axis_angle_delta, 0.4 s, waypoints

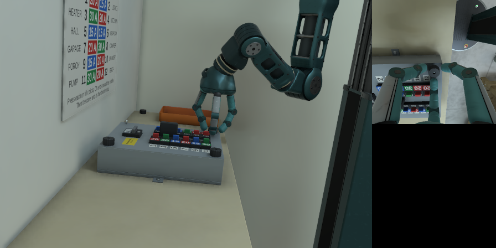R 319 146 76, 0 0 -100, -89 45 0, 34, tips 0 -26 152, 23 13 153, -21 12 152. Base. Camera 292 1100 300, 10 -97 -23, -99 -13 10

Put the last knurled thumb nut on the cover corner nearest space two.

position: 0.0 -0.1 0.1; gripper: 3.3; thumb: 0.0 0.0 0.0; index: -0.1 -0.1 0.0; middle: 0.0 0.0 0.0
base: 0.0 0.0 0.0
